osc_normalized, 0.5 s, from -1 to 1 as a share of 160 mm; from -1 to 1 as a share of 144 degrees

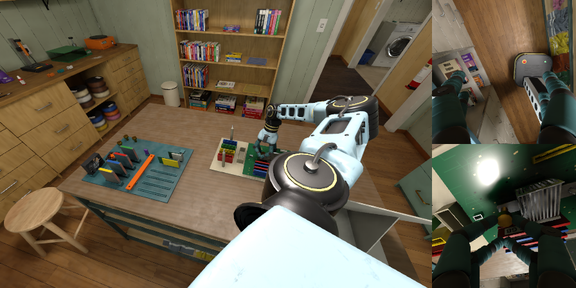R 224 -636 74, -1 22 -98, -100 -1 0, 19, tips 19 -16 130, 19 19 131, -19 6 127, -19 -6 127. L 300 356 232, 0 0 -100, 0 -100 0, 112, tips 19 66 131, 19 -66 131, -19 -66 131, -19 66 131. Base. Head -55 44. Camera 99 -70 660, 41 -59 -70, -82 -57 0

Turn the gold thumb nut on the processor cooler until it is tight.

[0.075, -0.073, 0.000, -0.002, 0.000, -0.418, 0.93, 0.000, 0.000, 0.000, 0.000, 0.000, 0.000, 0.000, 0.000, 0.000, 0.000, 0.000, 0.000, -0.005, 0.002, 0.001, 0.000, 0.000, 0.000, -1.00, 0.000, 0.000, 0.000, 0.000, 0.000, 0.000, 0.000, 0.000, 0.000, 0.000, 0.000, 0.000, 0.000, 0.000, 0.000, 0.000, 0.000]
